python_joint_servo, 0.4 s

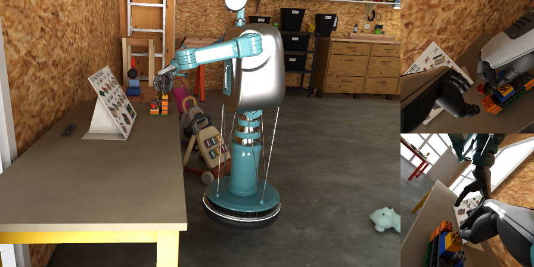R joints 58 58 -72 113 103 -19 -43, 476 -104 847, 21 46 -86, 36 79 50, 1, tips 16 37 124, 21 51 126, 4 54 125. L joints 87 10 -90 106 40 -95 93, 481 -34 871, 0 0 -100, -100 1 0, 46, tips 15 -16 125, 21 -77 126, 4 -77 126. Torso joints 238. Base. Camera 498 1832 1223, -12 -94 -31, -99 11 5
right.servo_j([1.014, 1.018, -1.249, 1.965, 1.792, -0.325, -0.755])
right.gripper.move(0.001)
right.move_thumb(0.016, 0.037, 0.124)
right.move_index(0.021, 0.051, 0.126)
right.move_middle(0.004, 0.054, 0.125)
left.servo_j([1.526, 0.166, -1.572, 1.852, 0.699, -1.652, 1.631])
left.gripper.move(0.046)
left.move_thumb(0.015, -0.016, 0.125)
left.move_index(0.021, -0.077, 0.126)
left.move_middle(0.004, -0.077, 0.126)
torso.move(0.238)
base.move(0.000, 0.000, 0.000)

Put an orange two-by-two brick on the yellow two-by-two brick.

right.servo_j([1.011, 1.018, -1.248, 1.964, 1.794, -0.325, -0.760])
right.gripper.move(0.000)
right.move_thumb(0.016, 0.041, 0.123)
right.move_index(0.021, 0.049, 0.125)
right.move_middle(0.004, 0.051, 0.125)
left.servo_j([1.458, 0.132, -1.632, 1.799, 0.616, -1.599, 1.661])
left.move_middle(0.004, -0.078, 0.126)
